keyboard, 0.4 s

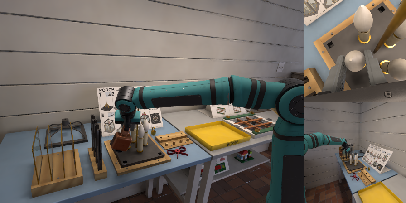R -88 402 781, -3 84 55, 100 -1 6, 31. Base. Camera 555, 2 31 95, 100 -7 0

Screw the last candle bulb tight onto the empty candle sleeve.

> d1 q22 z10 B 0 0 -0.1
